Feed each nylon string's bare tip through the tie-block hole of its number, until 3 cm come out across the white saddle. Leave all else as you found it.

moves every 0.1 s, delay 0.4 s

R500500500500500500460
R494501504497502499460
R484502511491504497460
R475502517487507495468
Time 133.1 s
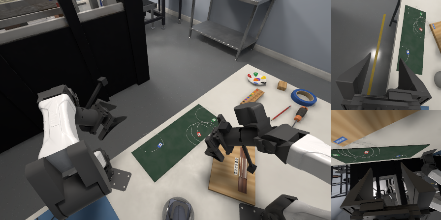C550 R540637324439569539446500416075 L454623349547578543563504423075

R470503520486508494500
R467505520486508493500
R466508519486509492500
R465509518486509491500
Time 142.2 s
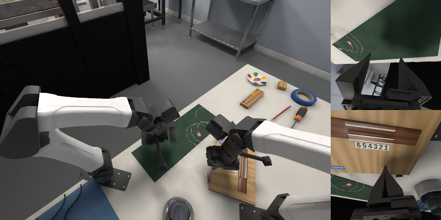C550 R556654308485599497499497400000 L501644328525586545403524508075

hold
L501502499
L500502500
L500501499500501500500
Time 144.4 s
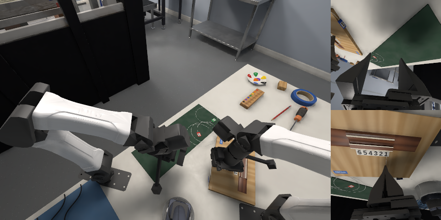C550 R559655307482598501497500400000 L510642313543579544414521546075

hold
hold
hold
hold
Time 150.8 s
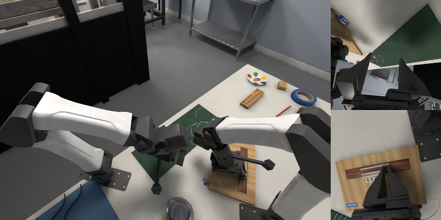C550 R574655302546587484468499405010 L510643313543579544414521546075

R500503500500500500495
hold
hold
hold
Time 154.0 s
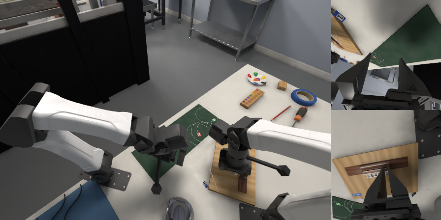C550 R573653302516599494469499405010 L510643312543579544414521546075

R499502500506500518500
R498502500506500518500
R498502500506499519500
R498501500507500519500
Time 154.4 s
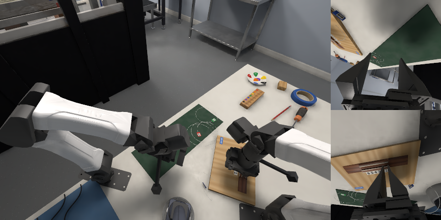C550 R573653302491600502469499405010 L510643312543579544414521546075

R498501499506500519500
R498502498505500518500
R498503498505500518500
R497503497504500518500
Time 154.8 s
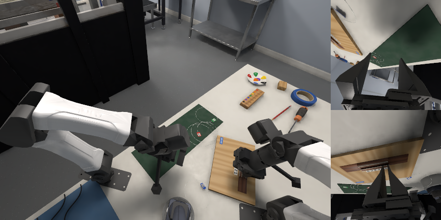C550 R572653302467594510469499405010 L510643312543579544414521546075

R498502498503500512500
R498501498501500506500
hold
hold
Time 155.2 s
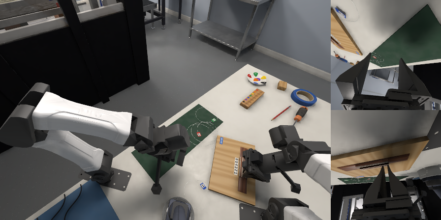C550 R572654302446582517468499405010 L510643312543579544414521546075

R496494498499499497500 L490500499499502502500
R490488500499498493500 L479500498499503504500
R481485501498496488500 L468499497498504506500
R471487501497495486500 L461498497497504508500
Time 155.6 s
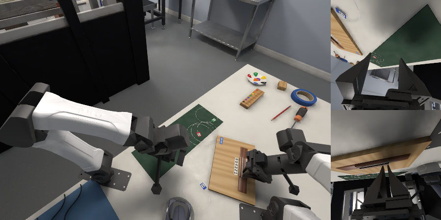C550 R572654302440578519468499405010 L510643312543579544414521546075

R464490500498495484500 L456498495496505509500
R460493499498495483500 L453499494496506509500
R458496499498494484500 L455501494496506508500
R456499498497494484500 L459502494497505508500
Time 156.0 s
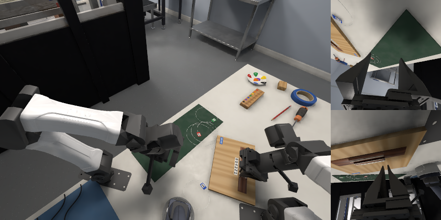C550 R566650301448584514473499404010 L502642312540582541415518549075

R457502497497494483500 L464503495497504507500
R460505496497494483500 L470503496497504506500
R462508495497494483500 L476503497498503505500
R465510495497495485500 L482503498499503504500
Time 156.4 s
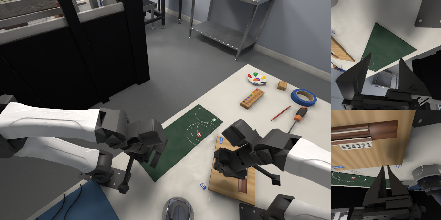C550 R551649300467594507480500402010 L486641309535588534417512554075

R473514497498496489500 L488503499
R483516499499498494500
R491512500499499497500
R494506501
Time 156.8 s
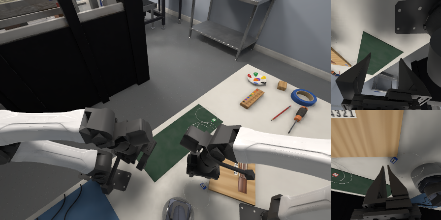C550 R536651299489599501489500401010 L476641307531590530418509557075

R496501501501500500500
hold
hold
hold
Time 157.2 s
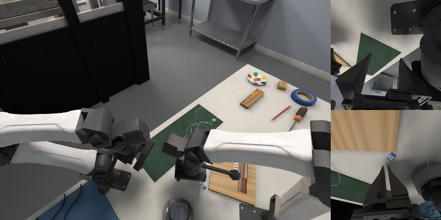C550 R530656298497600499492499400010 L474641307530591529419508558075

hold
R495507499500496502500
R493513497500492502500
R496515496499493501500
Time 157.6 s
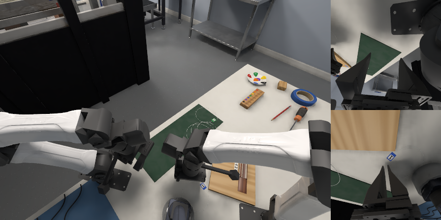C550 R530656298497600499492499400010 L474641307530591529419508558075

R500512497499496500500
R502508498
R501506499
R501505499499499499503
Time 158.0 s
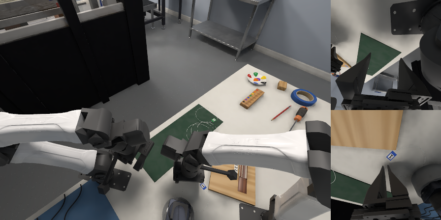C550 R528658298495600499498499400010 L474641307530591529419508558075

R501505498499499499503
R501505499500499499497
hold
hold
hold
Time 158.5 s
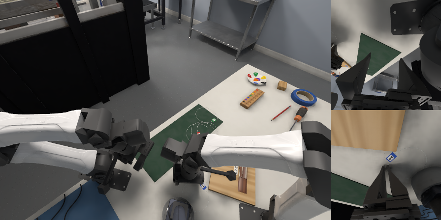C550 R528660298495600499499499400011 L474641307530591529419508558075

hold
R502507500
hold
hold
hold
hold
R502508500499499500497
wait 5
R502508498499500499500
hold
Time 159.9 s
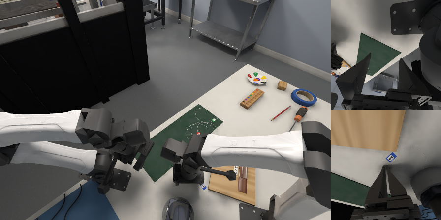C550 R528660298494600499499499400006 L474641307530591529419508558075

hold
R500501499499501500500
R499494499499501501500
R499488499500500501500
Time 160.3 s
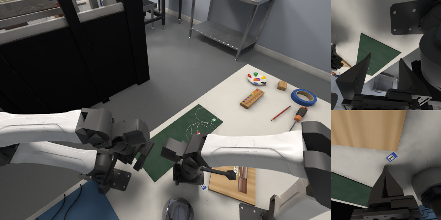C550 R528660298494600500499500400000 L474641307530591529419508558075

R498481501501499501500
R497470503502501502500
R498461503502503502500
R503456504
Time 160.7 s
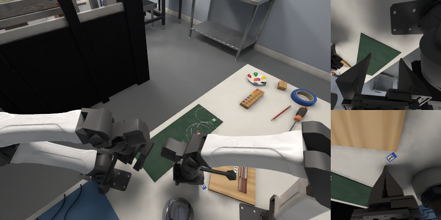C550 R528659298495600499499499400000 L474641307530591529419508558075

R508456505501502501500
R516459508501503501500
R523464510501504501500
R529473511500503500500
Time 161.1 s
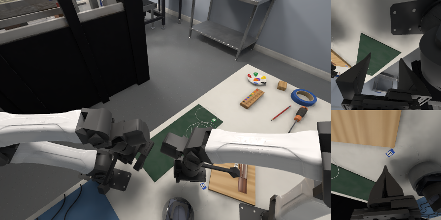C550 R529650298495600500498500400000 L474641307530591529419508558075

R531482510499502500500
R528489509499502501500
R522494506500502501500
R514498502
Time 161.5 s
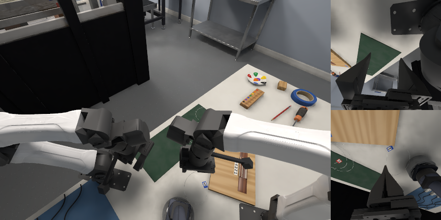C550 R534635301495600500494500400000 L474641307530591529419508558075

hold
R504500499
hold
hold
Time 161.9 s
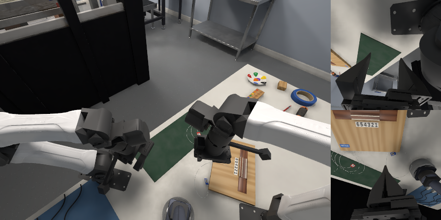C550 R544630305494600500491500400000 L474641307530591529419508558075

hold
hold
hold
R503498498
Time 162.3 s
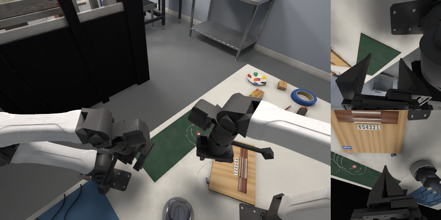C550 R546630305494600500490500400000 L474641307530591529419508558075

R502490499
R501481500
R500475502504500503500
R502476503507500506500
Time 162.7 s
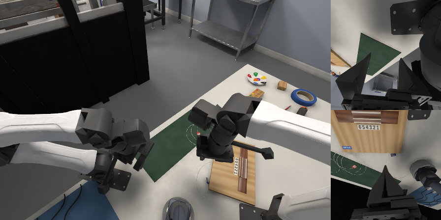C550 R545630305494600500490500400000 L474641307530591529419508558075

R505478503509500508500
R506476503511500508500
R511474502513500509500
R517472501515500509500
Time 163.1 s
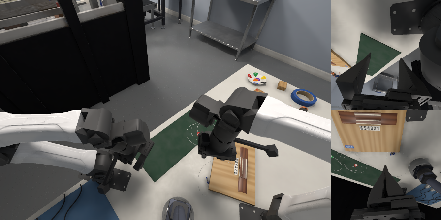C550 R546625305494600501490501400000 L474641307530591529419508558075

R521473500516500509500
R522477499515501506500
R520484498513500504500
R517489497511500503500
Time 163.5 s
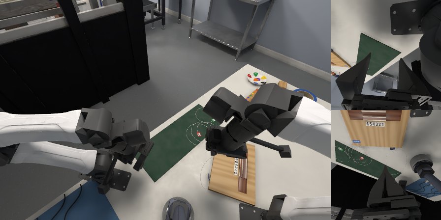C550 R548617306484598514489512401000 L474641307530591529419508558075

R511495497507500501500
R505498499
hold
hold
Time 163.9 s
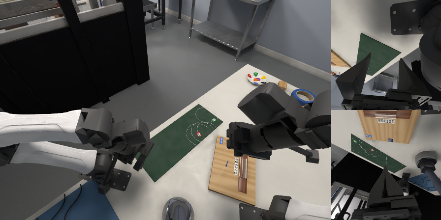C550 R556607305474591533487530406000 L474641307530591529419508558075

hold
hold
hold
hold
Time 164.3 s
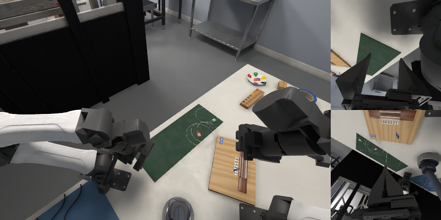C550 R559605305472588538486536408000 L474641307530591529419508558075

hold
hold
hold
hold
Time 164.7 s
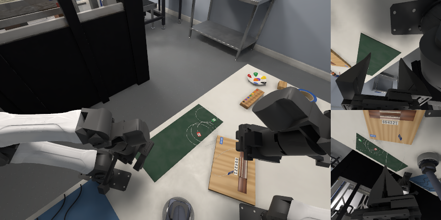C550 R559605305472588538486536408000 L474641307530591529419508558075

hold
hold
hold
hold
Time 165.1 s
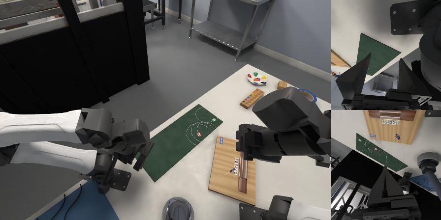C550 R559605305472588538486536408000 L474641307530591529419508558075

hold
hold
hold
hold
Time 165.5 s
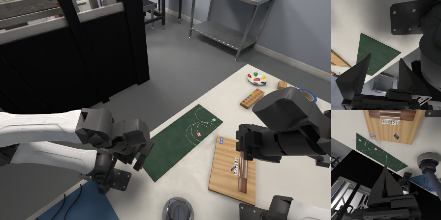C550 R559605305472588538486536408000 L474641307530591529419508558075

hold
R502509491498500498500
R502518483494500496500
R499528481489500494500
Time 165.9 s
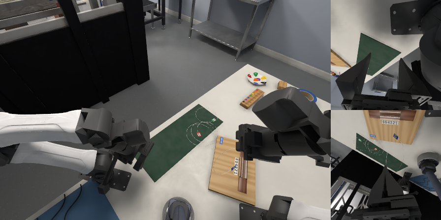C550 R559605305472588538486536408000 L474641307530591529419508558075

R497533486486501492500
R497532491486501492500
R498527496488500493500
R498522499489500495500
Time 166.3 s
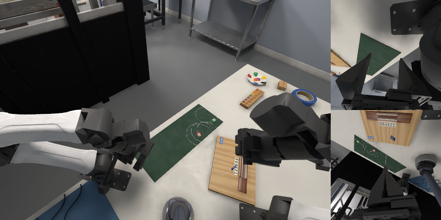C550 R559609302474590535488533406000 L474641307530591529419508558075

R498523501489500494500
R497528503488500493500
R496535506487500493500
R496539510490500495500
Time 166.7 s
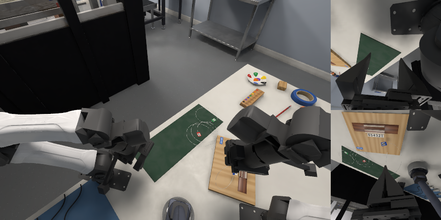C550 R558620298484597519490518402000 L474641307530591529419508558075

R497538512
R497538514498499500500
R496537515
R497536514
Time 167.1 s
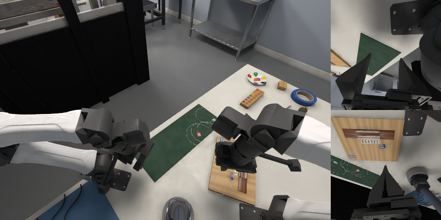C550 R557630299493600504490503401000 L474641307530591529419508558075

R498531510
R499525506 L498502500499500501500
R499520503
R500513501
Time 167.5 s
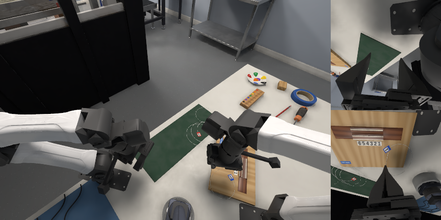C550 R555644305494600500490500400000 L474641307530591529419508558075

L498501499
R501503499
hold
R502503499499499500500
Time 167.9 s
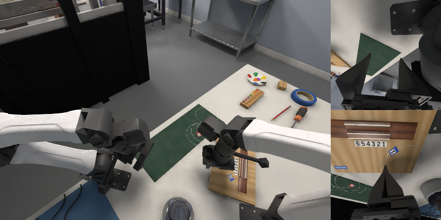C550 R554654308494600500490500400000 L474641307530591529419508557075

R505502499500495501500
R509501499501491501500
R511501498502488502500
R511502498502488502500
R509503498502492502500
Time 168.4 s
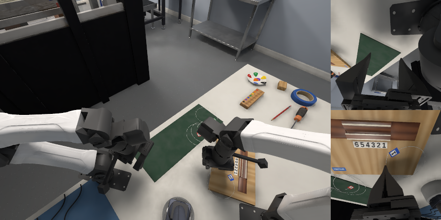C550 R554655308494600500491499400000 L474641307530591529419508558075

R506503498501496501500
hold
hold
hold
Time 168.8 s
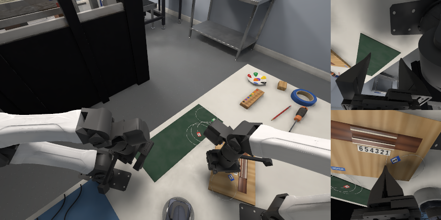C550 R558656307493600501506501400000 L474641307530591529419508558075

R500501501
R500502501500499500500
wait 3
R500502500499501500500
hold
R499501501500501500500
hold
hold
